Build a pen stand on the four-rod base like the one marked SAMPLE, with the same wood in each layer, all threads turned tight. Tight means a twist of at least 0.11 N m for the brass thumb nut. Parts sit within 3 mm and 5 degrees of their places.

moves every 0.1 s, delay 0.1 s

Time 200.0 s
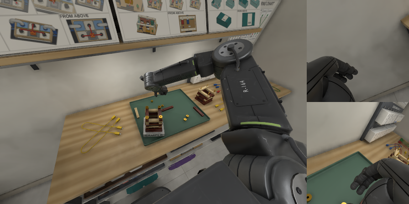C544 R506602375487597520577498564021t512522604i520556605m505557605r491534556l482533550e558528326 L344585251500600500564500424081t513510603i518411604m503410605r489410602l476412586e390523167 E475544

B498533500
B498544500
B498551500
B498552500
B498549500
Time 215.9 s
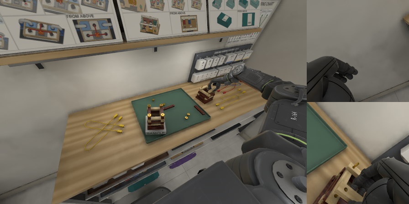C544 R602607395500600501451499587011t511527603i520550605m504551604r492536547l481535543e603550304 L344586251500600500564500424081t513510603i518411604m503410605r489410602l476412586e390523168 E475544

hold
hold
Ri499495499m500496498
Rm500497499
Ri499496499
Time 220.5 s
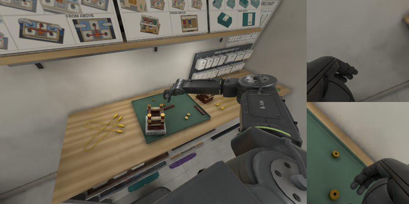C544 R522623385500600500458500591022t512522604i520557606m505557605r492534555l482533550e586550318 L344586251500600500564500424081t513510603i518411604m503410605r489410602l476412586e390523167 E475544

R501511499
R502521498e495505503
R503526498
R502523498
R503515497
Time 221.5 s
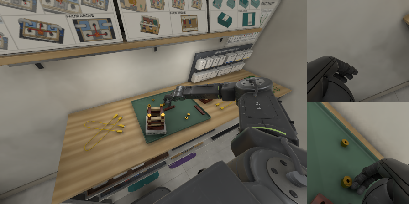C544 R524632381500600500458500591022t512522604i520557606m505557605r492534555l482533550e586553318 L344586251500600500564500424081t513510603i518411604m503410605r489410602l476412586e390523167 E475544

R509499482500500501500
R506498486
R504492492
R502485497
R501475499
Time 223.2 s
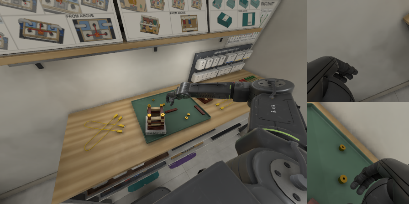C544 R527623376500600500458500591022t512522604i520557606m505557605r492534555l482533550e593551313 L344586251500600500564500424081t513510603i518411604m503410605r489410602l476412586e390523167 E475544

hold
hold
R501510499e496499504
R500520500
R501524500
R501522499
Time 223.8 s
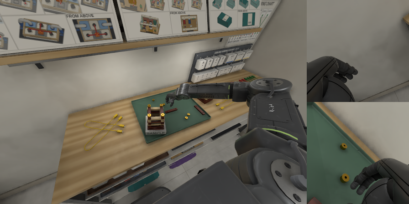C544 R526625376500600500457500590022t512522604i520557606m505557605r492534555l482533550e592551314 L344585251500600500564500424081t513510603i518411604m503410605r489410602l476412586e390523167 E475544

R501515498
R502509496
R503504494
R504501491
R505500487
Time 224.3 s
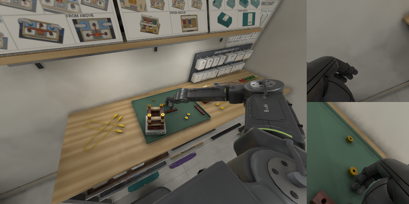C544 R527632375500600500457500590022t512522604i520557606m505557605r492534555l482533550e591553314 L344585251500600500564500424081t513510603i518411604m503410605r489410602l476412586e390523167 E475544

R507500484
R506499486
R504497491
R501490496
R500483498
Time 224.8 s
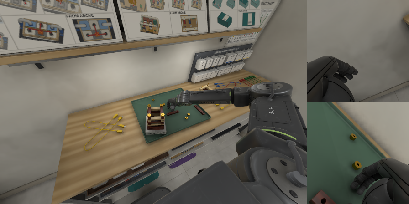C544 R529632371500600500457500590022t512522604i520557606m505557605r492534555l482533550e595553312 L344585251500600500564500424081t513510603i518411604m503410605r489410602l476412586e390523167 E475544

R500475499
R501472499
R501478499
R501487499
hold
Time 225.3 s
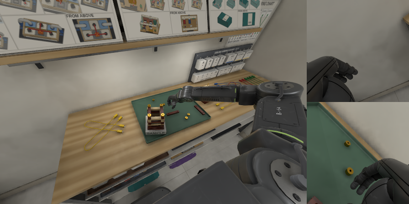C544 R529623370500600500457500590022t512522604i520557606m505557605r492534555l482533550e597551309 L344585251500600500564500423081t513510603i518411604m503410605r489410602l476412586e390523167 E475544

hold
hold
hold
R500500490500503500500
R499501481500505499500
R499502475500506499500
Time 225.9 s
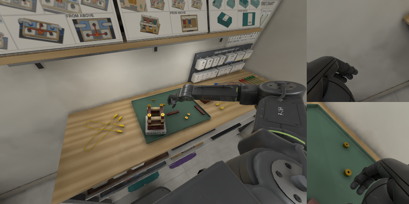C544 R529622370500600500458500591022t512522604i520557606m505557605r492534555l482533550e598551309 L344585251500600500564500424081t513510603i518411604m503410605r489410602l476412586e390523167 E475544

R499502475500506499500
R500501482
R500500490
R501500496500501500500
hold
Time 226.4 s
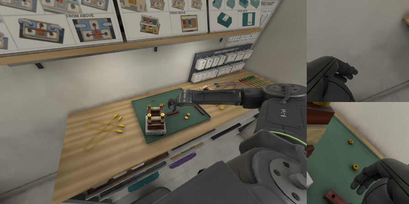C544 R528622362501600500464500593022t512522604i520557606m505557605r492534555l482533550e600552307 L344585251500600500564500424081t513510603i518411604m503410605r489410602l476412586e390523167 E475544

hold
hold
R500510498
R500520498
R500526499
R500524500e493505507
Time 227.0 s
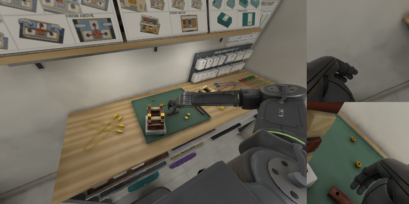C544 R528626361501600500465500594022t512522604i520557606m505557605r492534555l482533550e599553308 L344585251500600500564500424081t513510603i518411604m503410605r489410602l476412586e390523167 E475544

R500516499e495502505
Re497500503
hold
R501500499
hold
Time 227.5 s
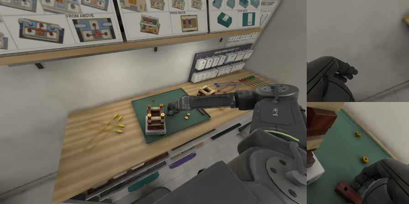C544 R528632361501600500465500594022t512522604i520557606m505557605r492534555l482533550e597554309 L344586251500600500564500424081t513510603i518411604m503410605r489410602l476412586e390523167 E475544

hold
Rt500505500i500494500m500496500
hold
Ri500494499m500496500
Rt500501500i500498499m500499500
Rt501507498i499496499m500498499r500500499
Rt502515495i498493498m500495498r500500498l500500498
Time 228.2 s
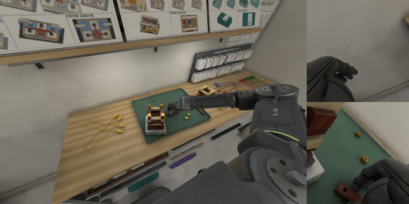C544 R528632361501600500465500594014t512525605i520552605m505553605r492534555l482533550e597554309 L344586251500600500564500424081t513510603i518411604m503410605r489410602l476412586e390523167 E475544

Rt502519493i498490497m499492497l501500498
Rr500500497
Ri498489496m499491496l501501498
Rr500500498l500500498
Rr500500498l500500498
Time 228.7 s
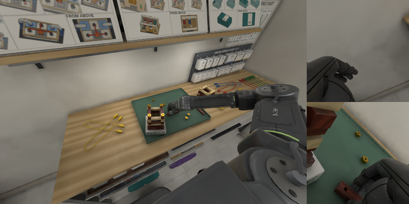C544 R528632361501600500465500594011t512528604i520551605m505552605r492534552l483533547e597554309 L344586251500600500564500424081t513510603i518411604m503410605r489410602l476412586e390523167 E475544

Rm500492497r500500498l500500498
R502493500500501500500
R505481502500502500500r500500498l500500498
R514472508500507501500
R528470517500514501500
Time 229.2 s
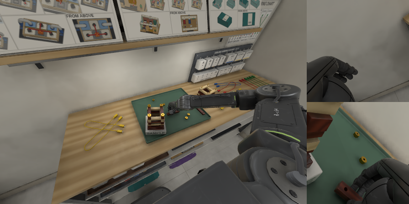C544 R529630361501600500465500594011t512528604i519551605m505552605r492534550l482534545e598553309 L344586251500600500564500424081t513510603i518411604m503410605r489410602l476412586e390523167 E475544

R540472524500520500500r500501499l500501499
R547474529500523500500
R550476530500524500500
R550476530501524500500
R550476530501525500500t501517494r499501499l500501499
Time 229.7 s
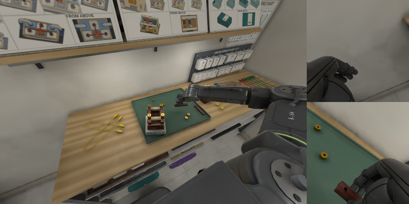C544 R543618371500600500490500600011t512528604i519551605m505551605r492534548l482534543e603551303 L344585251500600500564500423081t513510603i518411604m503410605r489410602l476412586e390523167 E475544

R550475530500525500500
R550475531500525500500
R550475531500525499500e496493504
R550476530500525499500e494492507 Le500498501
R550475530501525499500
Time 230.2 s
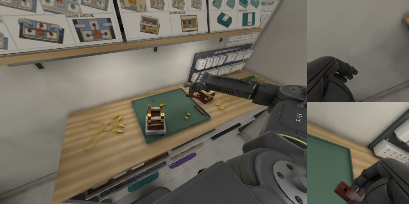C544 R564609384500600500525500597011t512528604i519551605m505552605r491535547l482535542e604550302 L344586251500600500564500424081t513510603i518411604m503410605r489410602l476412586e390523167 E475544

R550476530501525499500
R550477530501525499500
R550481531501524499500
R550487531501524499500
R549493530500525499500
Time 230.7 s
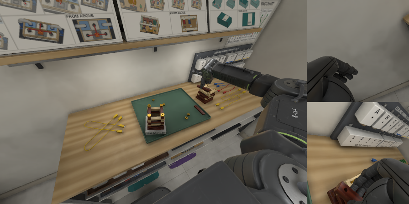C544 R584600397500600500557500582011t512528604i519551605m505552605r491535547l482535542e599547307 L344586251500600500564500424081t513510603i518411604m503410605r489410602l476412586e390522167 E475544

R549497530500525499500e461498532
R546499528501523499500
R539498525501520499500
R528498517502514499500
hold
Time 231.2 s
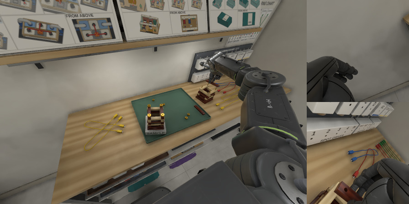C544 R603598409499600499581501559011t512528604i519551605m505552605r491535547l482535542e584547319 L344585251500600500564500424081t513510603i518411604m503410605r489410602l476412586e390522167 E475544

hold
R502499500
R501499499500501499500
hold
R500499500500500499500
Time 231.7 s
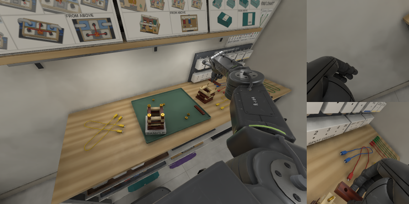C544 R607598411500600500584500554011t512528604i519551605m505552605r491535547l482535542e577549323 L344585251500600500564500424081t513510603i518411604m503410605r489410602l476412586e390522167 E475544

R500499499
hold
hold
hold
R498507498500503500500
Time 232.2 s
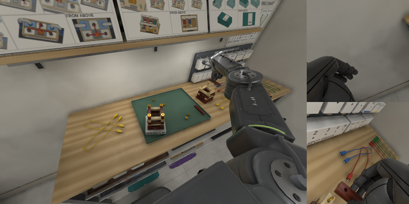C544 R607598411500600500584500554011t512528604i519551605m505552605r491535547l482535542e577549323 L344585251500600500564500424081t513510603i518411604m503410605r489410602l476412586e390522167 E475544

R496513498499505500500i499490497m500492496r500501500
R496516498499505500500
R498514498
R499511498
R500509498
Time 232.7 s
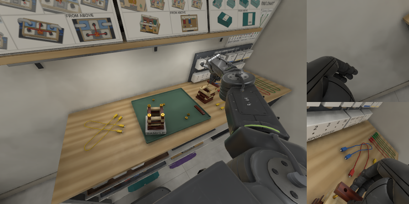C544 R606602411500600499587500550011t512528604i520551606m505552605r491536547l482535542e573552325 L344585251500600500564500424081t513510603i518411604m503410605r489410602l476412586e390522167 E475544

hold
hold
hold
hold
hold
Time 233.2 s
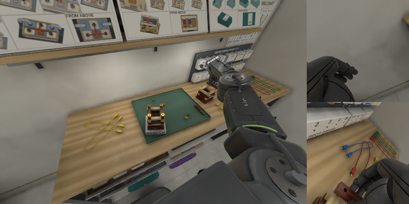C544 R606605411500600499587500549011t512528604i520551606m505552605r491536547l482535542e572553325 L344585251500600500564500424081t513510603i518411604m503410605r489410602l476412586e390522167 E475544

hold
hold
R500499497
hold
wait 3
R500503499
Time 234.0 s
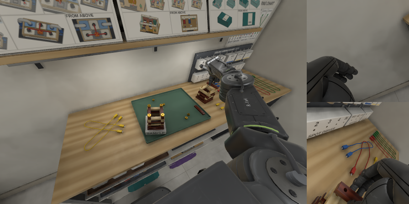C544 R606605411500600499587500549011t512528604i520551606m505552605r491536547l482535542e574553324 L344585251500600500564500424081t513510603i518411604m503410605r489410602l476412586e390522167 E475544

R500506499
R500509499
R500509499
R500507498
hold
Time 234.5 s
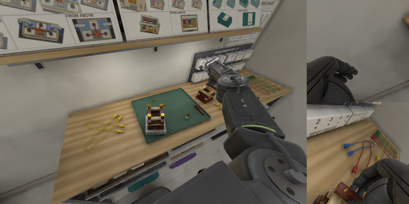C544 R606608411500600499587500549011t512528604i520551606m505552605r491536547l482535542e572555325 L344585251500600500564500424081t513510603i518411604m503410605r489410602l476412586e390522167 E475544

R500501498
hold
hold
hold
Rt501509497i500495498m500496498
Rt501500500i500499500m500499500
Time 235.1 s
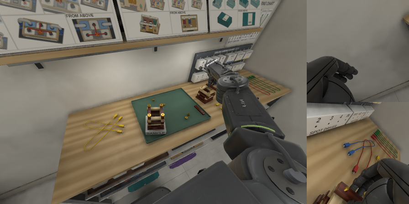C544 R606608411500600499587500549011t512528604i520551606m505551605r491536547l482535542e572555325 L344585251500600500564500424081t513510603i518411604m503410605r489410602l476412586e390522167 E475544

Rt500499500i500501500m500501500
Rt500499500i499502500m500502500
Rt500498500i499502500m500502500
Rt500498500i500503500m500503500
Rt500497500i500503500
Ri500503500r500498502l500499503
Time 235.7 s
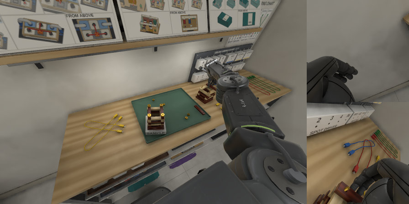C544 R606609411500600499587500549018t512524604i519554606m505555605r491536547l482535542e572555325 L344585251500600500564500423081t513510603i518411604m503410605r489410602l476412586e390522167 E475544

Ri500502500r500497503
Rt501499500r500499505l501498505
Rr500500504l500499502
Rm500501500r500500503l501498503
R500491498l501499502
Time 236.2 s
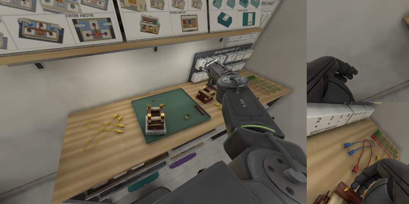C544 R606609411500600499587500549022t513522604i519557606m505556605r491534552l482533547e572555325 L344585251500600500564500424081t513510603i518411604m503410605r489410602l476412586e390522167 E475544

R500478498r500500502l501499502
R496470497500496500500r500500502
R489471496500489500500l500500501
R483479493500482500500r500500501
R479488491500478501500r500500501e537486477
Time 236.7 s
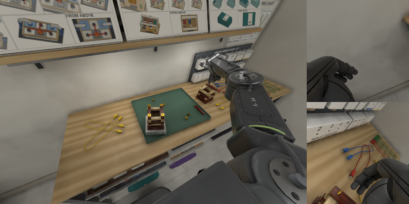C544 R604600411501600499584500555022t513522604i520557606m505557605r492534555l482532549e578550323 L344585251500600500564500423081t513510603i518411604m503410605r489410602l476412586e390522167 E475544

R477495490500476501500l500501501e532490480
R476499490500475501500
R476500489500475501500
R477500489500475501500
R478500489500475501500
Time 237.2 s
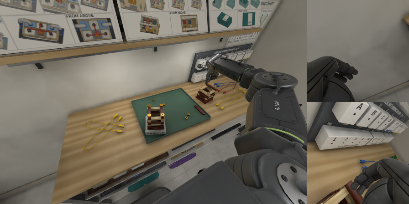C544 R595598407501600499561500579022t513522604i520557606m505557605r492534556l482533550e591546314 L344585251500600500564500423081t513510603i518411604m503410605r489410602l476412586e390522167 E475544

R479500489500474501500
R479500488500474501500
R479501488500474501500
R480501488500475501500
R481502487500475501500
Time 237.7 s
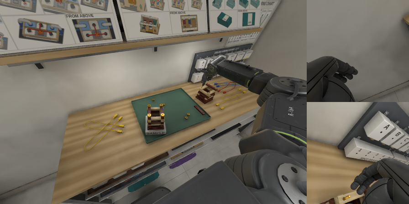C544 R586599403501600500529500596022t513522604i520557606m505557605r492534556l482533550e598547308 L344585251500600500564500424081t513510603i518411604m503410605r489410602l476412586e390522167 E475544

R481502487500475501500
R482503486500475501500
R482503486500475501500
R483503485500475500500
R483502485500475500500
